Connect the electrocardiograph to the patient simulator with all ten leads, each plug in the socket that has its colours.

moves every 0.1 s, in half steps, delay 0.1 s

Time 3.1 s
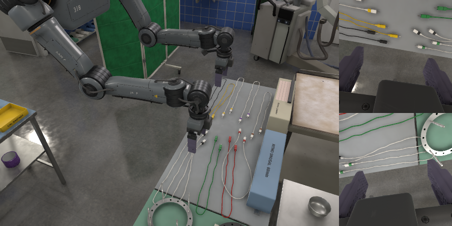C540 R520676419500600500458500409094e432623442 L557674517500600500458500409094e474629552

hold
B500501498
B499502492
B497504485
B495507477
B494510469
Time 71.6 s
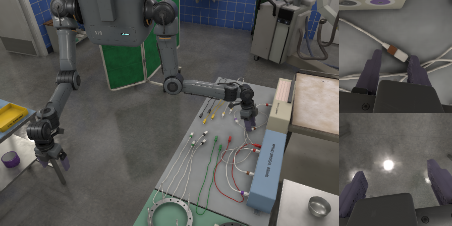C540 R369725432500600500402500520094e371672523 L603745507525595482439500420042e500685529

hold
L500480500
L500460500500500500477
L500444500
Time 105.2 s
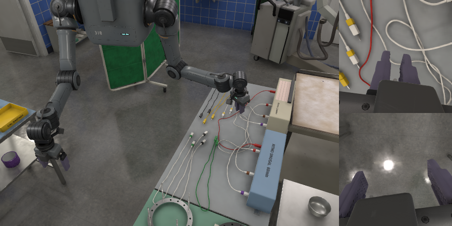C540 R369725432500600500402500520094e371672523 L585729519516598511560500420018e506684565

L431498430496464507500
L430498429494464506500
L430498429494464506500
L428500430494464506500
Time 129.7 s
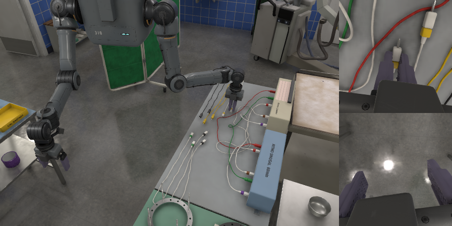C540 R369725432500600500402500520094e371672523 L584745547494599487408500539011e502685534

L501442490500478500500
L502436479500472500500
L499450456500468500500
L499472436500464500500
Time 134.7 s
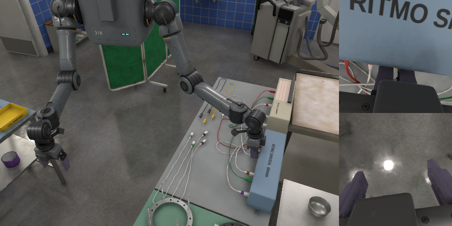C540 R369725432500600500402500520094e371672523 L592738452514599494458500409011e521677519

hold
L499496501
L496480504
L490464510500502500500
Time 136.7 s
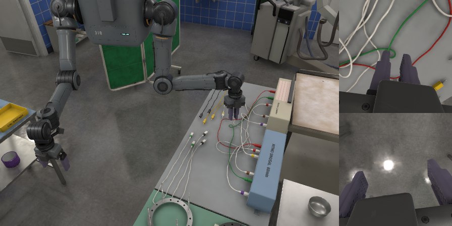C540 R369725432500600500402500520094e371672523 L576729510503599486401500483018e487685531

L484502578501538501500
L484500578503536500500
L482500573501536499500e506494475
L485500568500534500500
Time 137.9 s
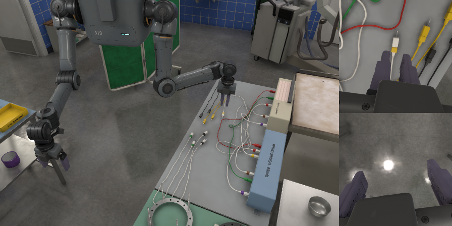C540 R369725432500600500402500520094e371672523 L570731538496599486404500528018e488683521

L500558503503496500500
L499566501
L501556499500498500500
L500538497
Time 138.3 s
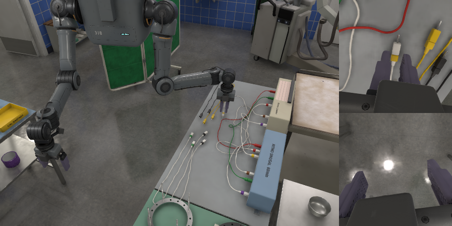C540 R369725432500600500402500520094e371672523 L570743538496599487403500526018e486685529

L500518497
L499506499
hold
L500500500500500500482
hold
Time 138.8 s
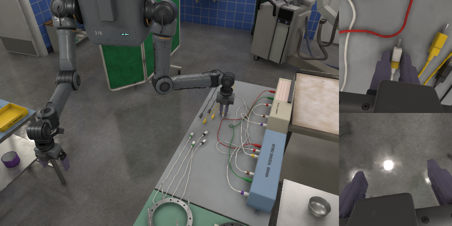C540 R369725432500600500402500520094e371672523 L570746537496599487403500526018e485685531

hold
hold
hold
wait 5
L500484500500492500500
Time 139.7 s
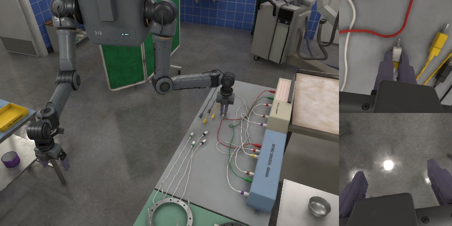C540 R369725432500600500402500520094e371672523 L570746537496599487403500526011e485685531

L503468500500484500500
L514460500500476500500
L524460502500470500500
L535468502500466500500
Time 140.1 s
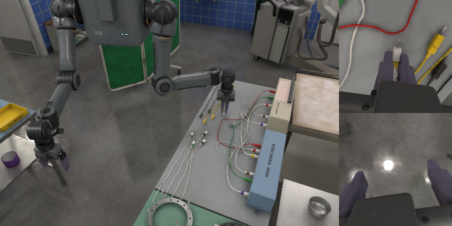C540 R369725432500600500402500520094e371672523 L572739538498599487401500512011e487684528

L542478503500466500500
L547488505500466500500
L551492503500464500500
L551494503500464500500
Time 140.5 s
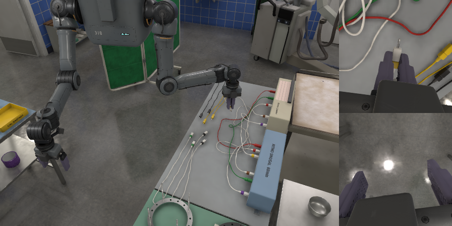C540 R369725432500600500402500520094e371672523 L582735538502599487401500486011e494685530

L552494505500464497500
L552496505500464497500
L551496503500466500500
L552494505500466500500
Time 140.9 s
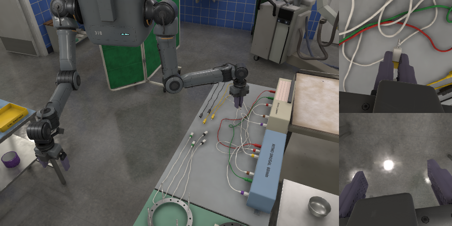C540 R369725432500600500402500520094e371672523 L592734539506599488407500462011e500685534

L552494505500464500500
L549494505500464500500
L551494503500466497500
L551494503500466497500
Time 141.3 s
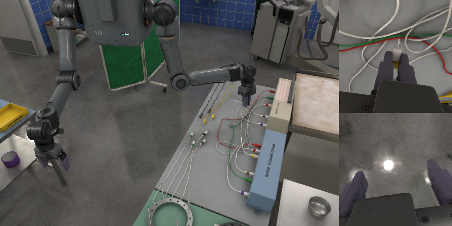C540 R369725432500600500402500520094e371672523 L604733540509599490423500436011e511684539

L551496503500464500500
L552496505500464500500
L554496503500466500500
L555508499500470500500
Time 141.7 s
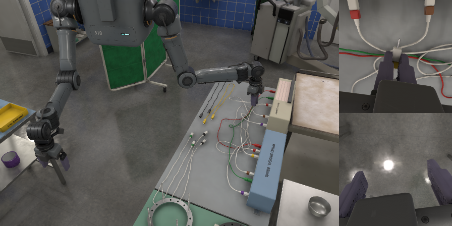C540 R369725432500600500402500520094e371672523 L616732541511599493443500418011e521682542

L555520496500474500500
L541524493500482497500
L526524492
L510516496500498500500
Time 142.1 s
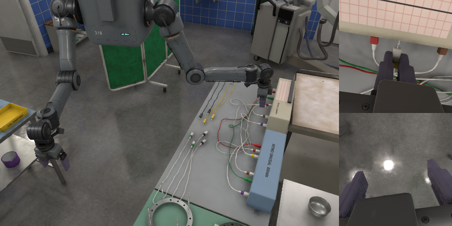C540 R369725432500600500402500520094e371672523 L626736540513599495458501409011e529678542

hold
hold
hold
L501502496500502500500
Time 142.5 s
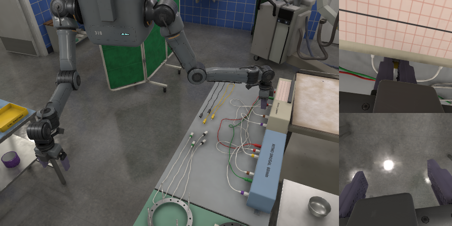C540 R369725432500600500402500520094e371672523 L627737540513599495458501409011e530678542

L503502494
L506500494499502501500
L509500497
L513500496500500500500
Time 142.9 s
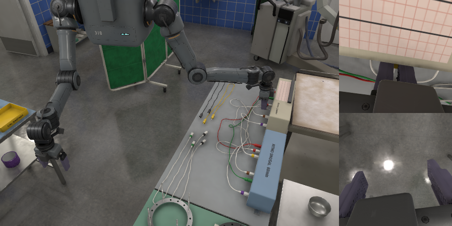C540 R369725432500600500402500520094e371672523 L628737539512599494457500410011e531677541

L513500493
L514498492499500499500
L516498490
L516496490499500496500
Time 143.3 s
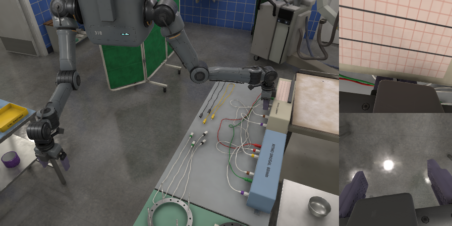C540 R369725432500600500402500520094e371672523 L630737538512599494457500410011e534676541

L518496490
L520494489
L520494489497500494500
L520494489
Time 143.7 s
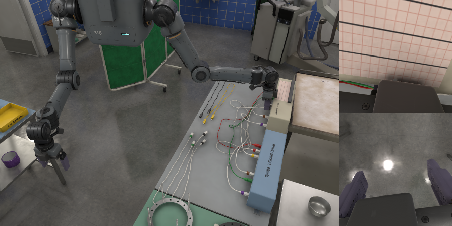C540 R369725433500600500402500520094e371672523 L632737537512599494458500409011e535675541

hold
L509496494500502497500
L497500500500502500500
L496500501
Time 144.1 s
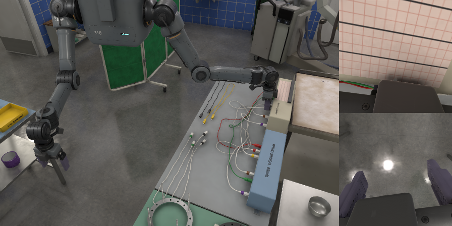C540 R369725433500600500402500520094e371672523 L632737537512599494458500409011e535676541

hold
hold
L496500499500500500510
L496500499500500500507
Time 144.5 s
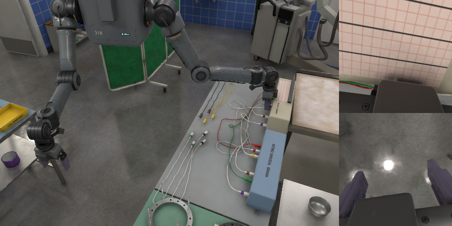C540 R369725432500600500402500520094e371672523 L632737537513599494457500410011e534676541

hold
hold
hold
L499500501
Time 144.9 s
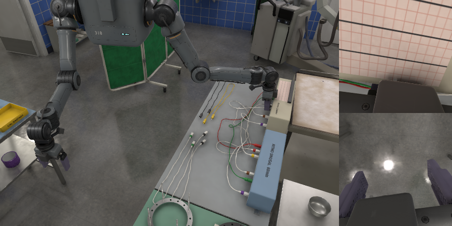C540 R369725432500600500402500520094e371672523 L631737537513599494457500409018e534676541

L497490503
L493472504
L479464504500506500500
L462464504500518500500
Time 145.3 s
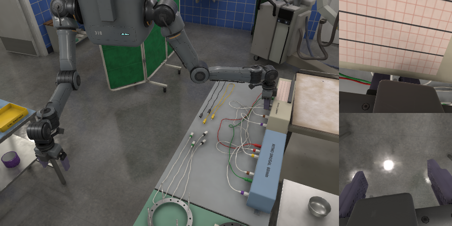C540 R369725432500600500402500520094e371672523 L630733538513599494457500410018e531677541

L449474502499526499500
L443490500497532497500
L441500500497536497500
L441502500497536497500
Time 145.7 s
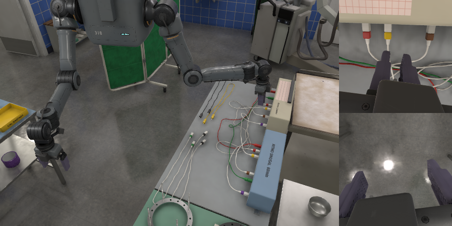C540 R369725432500600500402500520094e371672523 L620729538513599491442500419018e523681540

L442502498497536497500
L442502498497536497500
L442500498497536497500
L441500497497534500500
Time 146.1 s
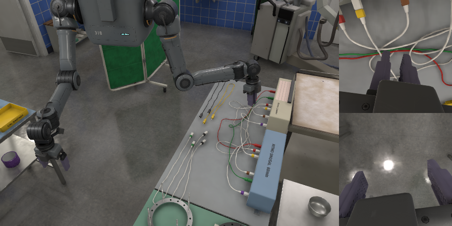C540 R369725432500600500402500520094e371672523 L607729538512598485422500438018e511684534

L441502497497534500500
L442502498496536499500
L442500498496536499500
L442500498497536500500
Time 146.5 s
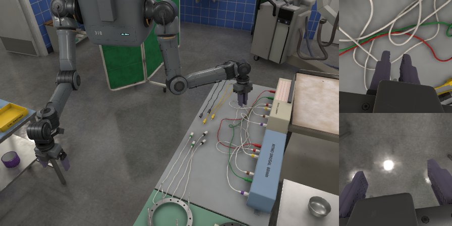C540 R369725432500600500402500520094e371672523 L592729537508597479407500464018e501683524

L442500498497536500500
L441502500496536499500
L442502498494536500500
L441500497496536501500
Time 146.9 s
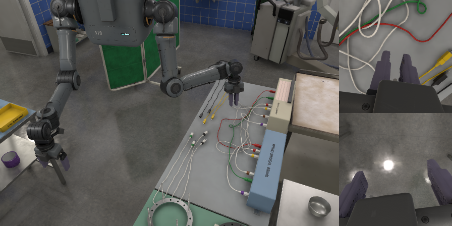C540 R369725432500600500402500520094e371672523 L579729537503597474400501491018e496681515

L442500498496536501500
L441502500496536501500e473490479
L442500498497534500500e466494488
L442500498497534503500e465496493
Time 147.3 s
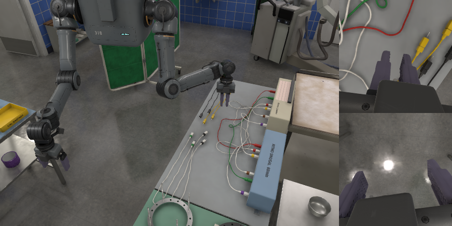C540 R369725432500600500402500520094e371672523 L566729537495596472402500519018e490678510

L451500498497530503500e469498497
L465500501499522501500e475498500
L479500501499514501500e484498501
L492500500
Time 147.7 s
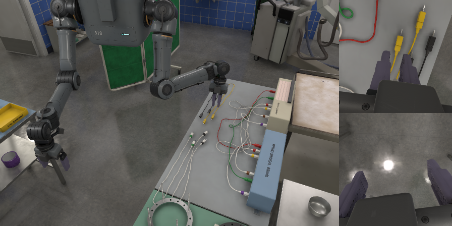C540 R369725432500600500402500520094e371672523 L557729536488595472408500538018e485678509

hold
hold
hold
L499518496e487504510
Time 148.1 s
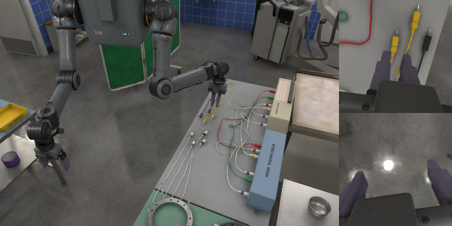C540 R369725432500600500402500520094e371672523 L556729536488595472408500539018e485678510

L499538493e479508521
L497556491e480508522
L497564489500500497500e483506520
L497554489
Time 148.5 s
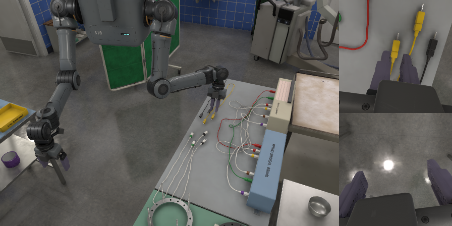C540 R369725432500600500402500520094e371672523 L556741534488595472408500539018e481679514

L497536491
L500518494
hold
hold
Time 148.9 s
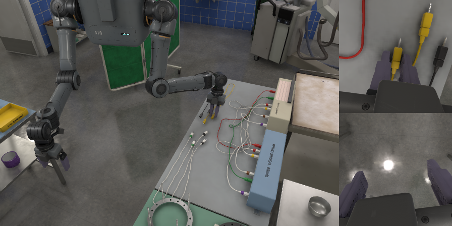C540 R369725432500600500402500520094e371672523 L555746533488595472408501539018e480680516

L500500500500502500482
hold
L500500500500500500500
hold
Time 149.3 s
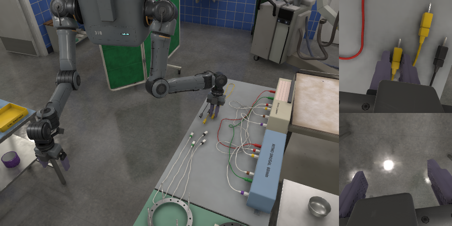C540 R369725432500600500402500520094e371672523 L555746533488595472408501540011e480680516

hold
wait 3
L501484501500492500500
L503468503500484500500
L514460506500476500500
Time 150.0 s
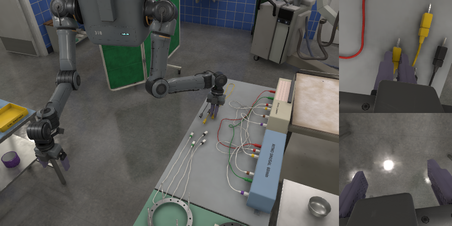C540 R369725432500600500402500520094e371672523 L555743533490595471407501536011e479679514

L528458514500468500500
L548468523500464500500
L562482529499464501500
L570490535500466500500
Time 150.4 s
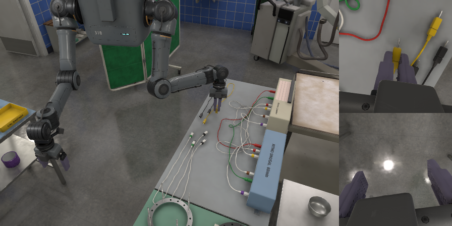C540 R369725432500600500402500520094e371672523 L563736537497595469401501512011e487680513

L573494537501464499500
L573496537500464500500
L573494537500464500500
L576494537501464499500
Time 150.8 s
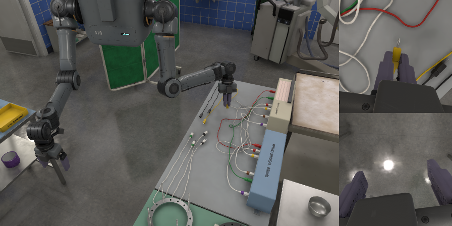C540 R369725432500600500402500520094e371672523 L579735545505595469401500485011e499682519

L575494536500464500500
L575494536500464500500
L576494537501464499500
L573496537501464499500
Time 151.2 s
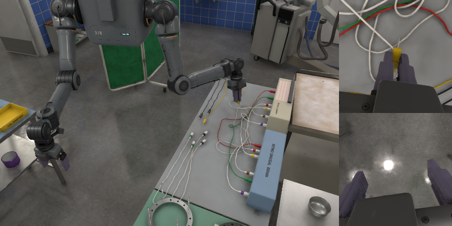C540 R369725432500600500402500520094e371672523 L594733552512595471408500461011e508682524

L573496537500464500500
L575494536499464499500
L575494536499464499500
L573494537500464500500
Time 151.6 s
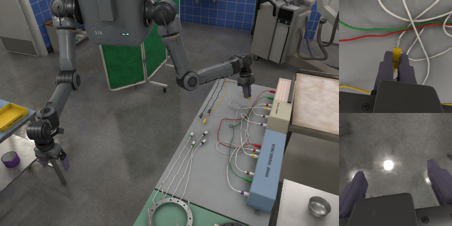C540 R369725432500600500402500520094e371672523 L612732561520595476424500435011e522680533

L573494537501466499500
L575494536501466499500
L573496535500464500500
L573506529500468500500
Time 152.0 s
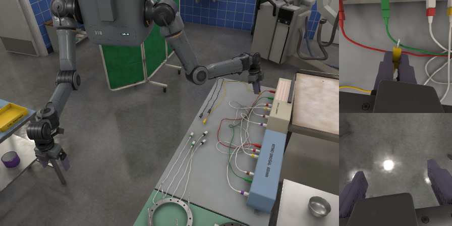C540 R369725432500600500402500520094e371672523 L629731569526595482444500417011e535675541

L568520520501474499500
L548526506501486499500
L527524496500496500500
L510516496500498500500
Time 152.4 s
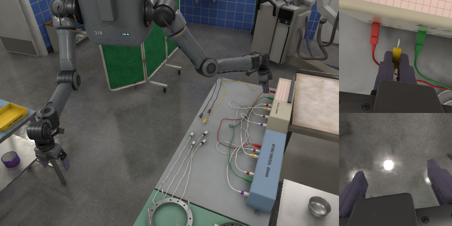C540 R369725432500600500402500520094e371672523 L642735572528595487458500409011e544669545

hold
hold
hold
L503502497501502501500
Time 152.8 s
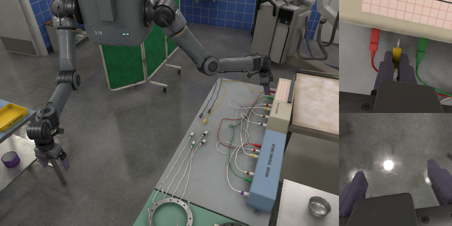C540 R369725432500600500402500520094e371672523 L642737572529595487458500409011e544669545

L504504496501502504500
L507502496
L510500496
L511500494
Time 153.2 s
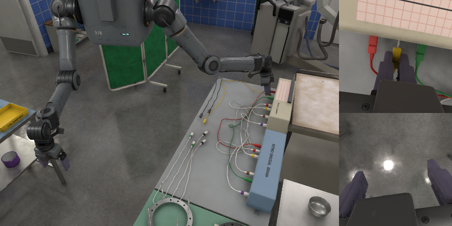C540 R369725432500600500402500520094e371672523 L643737571527596488458500409011e546668546

L513500493499500499500
L517500492
L523498489499500496500
L523498489
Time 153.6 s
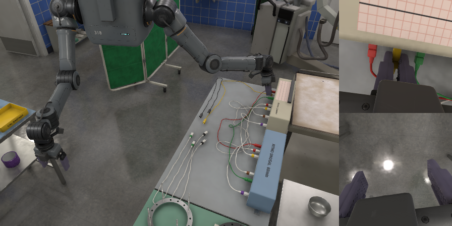C540 R369725433500600500402500520094e371672523 L646737570527595487458500409011e549666547

L520496489499502496500
L520496489
L521494487499500496500
L524494487499500493500
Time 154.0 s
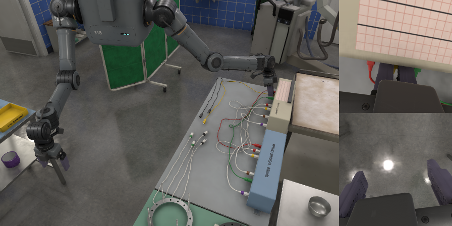C540 R368725433500600500402500520094e371672523 L647737570527595487458499409011e550664547

L527494487
hold
L524494487
L520494489
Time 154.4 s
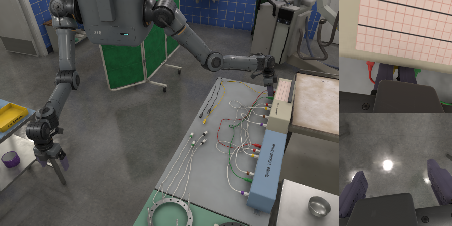C540 R368725433500600500402500520094e371672523 L647737570527595487458499409011e550664547

L514496492499502496500
L509496494
L504498496500500497500
L501500499501500499500
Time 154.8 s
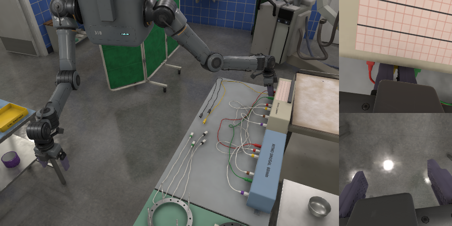C540 R369725433500600500402500520094e371672523 L647737570528595487458500409011e549665547

L497502500500502500500
hold
hold
hold
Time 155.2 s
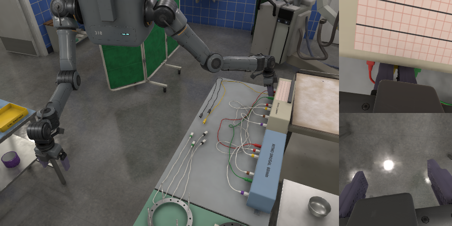C540 R369725432500600500402500520094e371672523 L647737570528595487457500410011e549665547

L497502500501500501510
L497502500500500503507
hold
hold
hold
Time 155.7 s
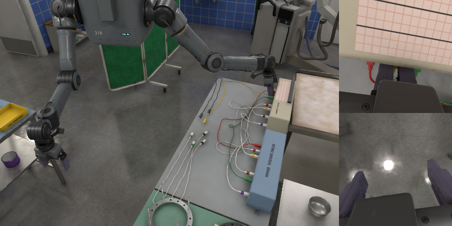C540 R369725432500600500402500520094e371672523 L647737570527595487457500410020e549665547

hold
L499488501
L491470503
L479462496500506500500
